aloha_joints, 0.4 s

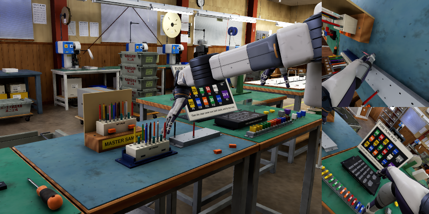R joints 10 139 -50 130 -36 3 155, 356 -471 209, 0 0 -100, 100 0 0, 96, tips 15 -12 123, 21 106 124, 4 106 125, -13 107 122, -28 104 102. L joints 73 -7 -88 40 -113 105 -83, 565 -2 34, -54 -10 -84, -44 -81 38, 29, tips 55 -104 74, 26 -142 98, 4 -153 102, -17 -145 98, -40 -123 85. Torso joints 701. Base. Camera -24 963 372, 58 -79 -20, -80 -59 2
[1.275, -0.125, -1.538, 0.702, -1.970, 1.826, -1.455, 0.30, 0.055, -0.104, 0.074, 0.026, -0.142, 0.098, 0.004, -0.153, 0.102, -0.017, -0.145, 0.098, -0.040, -0.123, 0.085, 0.170, 2.418, -0.873, 2.261, -0.635, 0.047, 2.708, 1.00, 0.015, -0.012, 0.123, 0.021, 0.106, 0.124, 0.004, 0.106, 0.125, -0.013, 0.107, 0.122, -0.028, 0.104, 0.102, 0.701, 0.000, 0.000, 0.000]

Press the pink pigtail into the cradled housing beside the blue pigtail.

[1.273, -0.132, -1.531, 0.681, -1.958, 1.825, -1.475, 0.29, 0.056, -0.104, 0.074, 0.028, -0.140, 0.101, 0.004, -0.154, 0.102, -0.017, -0.145, 0.098, -0.040, -0.123, 0.085, 0.168, 2.417, -0.871, 2.259, -0.635, 0.048, 2.709, 1.00, 0.015, -0.012, 0.123, 0.021, 0.106, 0.124, 0.004, 0.106, 0.125, -0.013, 0.107, 0.122, -0.028, 0.104, 0.102, 0.701, 0.000, 0.000, 0.000]
